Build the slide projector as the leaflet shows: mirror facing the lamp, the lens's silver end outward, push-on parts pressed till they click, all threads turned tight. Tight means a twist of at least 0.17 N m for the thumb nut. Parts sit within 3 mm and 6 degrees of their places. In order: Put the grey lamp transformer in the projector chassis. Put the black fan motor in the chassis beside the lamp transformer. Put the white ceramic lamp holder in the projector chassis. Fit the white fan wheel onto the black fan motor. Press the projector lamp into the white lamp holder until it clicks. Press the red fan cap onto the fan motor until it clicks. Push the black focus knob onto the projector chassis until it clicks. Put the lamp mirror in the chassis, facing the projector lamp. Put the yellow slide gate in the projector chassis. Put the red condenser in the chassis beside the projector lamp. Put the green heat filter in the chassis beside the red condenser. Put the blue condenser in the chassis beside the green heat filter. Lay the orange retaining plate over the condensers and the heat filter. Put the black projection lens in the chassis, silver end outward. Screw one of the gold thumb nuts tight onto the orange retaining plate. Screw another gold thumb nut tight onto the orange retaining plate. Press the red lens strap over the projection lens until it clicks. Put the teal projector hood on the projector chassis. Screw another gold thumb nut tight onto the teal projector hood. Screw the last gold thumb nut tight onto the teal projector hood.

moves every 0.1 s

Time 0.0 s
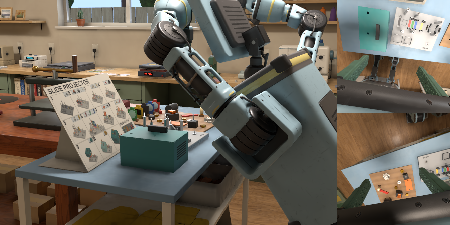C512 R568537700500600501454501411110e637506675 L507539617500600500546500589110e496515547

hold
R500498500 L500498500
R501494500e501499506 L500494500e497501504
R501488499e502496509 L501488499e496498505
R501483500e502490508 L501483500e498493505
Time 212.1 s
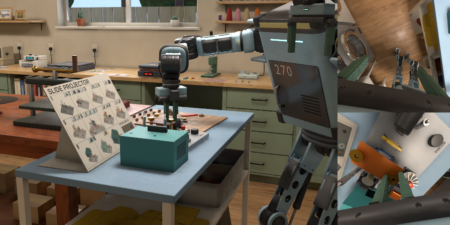C512 R499594644499600500596501529022e516531719 L593523544500600500444500583110e655498508

R500500501499553500500
R500500501499553500500e501502501
R500500501500553500500
R500500501500553500500
R500500501500554500500
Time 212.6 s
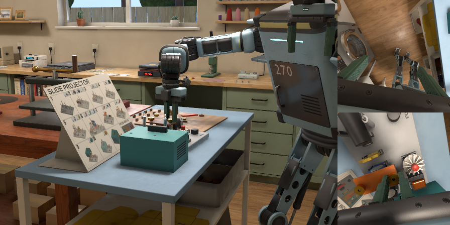C512 R498594644498600500578501437022e516532720 L593522544500600500444500583110e655498508

R501500501500554499500e500502500
R501500501500553499500
R501500501500553500500
R501500501500553500500
R501500500499553500500e501502501
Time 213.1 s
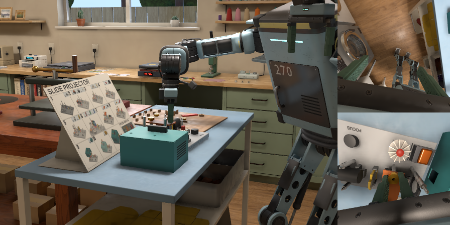C512 R498595645498600500490500400022e517535720 L593522544500600500444500583110e655498508

R501500500499553500500
R501500500499553499500
R501500500499553499500
R500500500499553500500e500503501
R500500500500553500500
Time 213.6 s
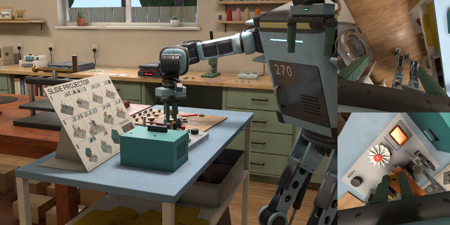C512 R498595645499600500412499452022e517537720 L593522544500600500444500583110e655498508

R500500500500550500500
R500500500500532500500
hold
hold
hold
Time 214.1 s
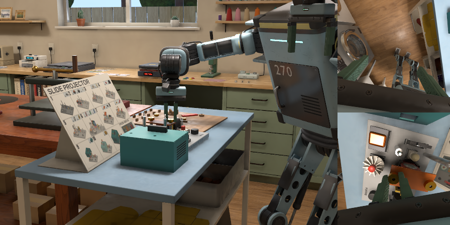C512 R499595645499600500400499498022e517538720 L593522544500600500444500583110e655499508

R500500500500500500510
hold
hold
hold
R500500500500488500500
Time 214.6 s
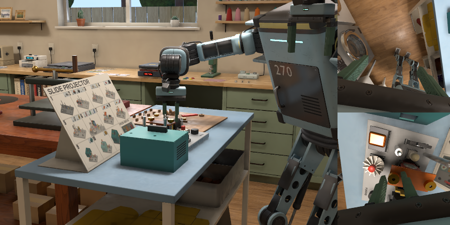C512 R499595645499600500400499498032e517538720 L593522544500600500444500583110e655499508

R500500500500467500500e499494501
R500500500500452500500
R500500500500448500500
R500500500500447500500
R500500500500447500500e499494500
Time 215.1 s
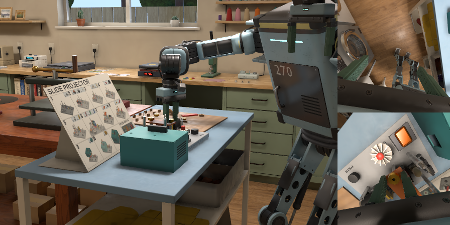C512 R499595645499600500425499434032e517536720 L593522544500600500444500583110e655499508

R500500500500447500500
R500500500500447500500
R500500500500447500500e499495500
R500500500500447500500
R500500500500447500500
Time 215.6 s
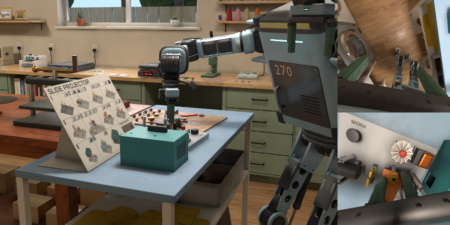C512 R499595645499600499523500403032e517533720 L593522544500600500444500583110e655498508

R500500500500447500500
R500499500500447501500e499494500
R500500500500447501500
R500500500500447500500
R500500500501447500500
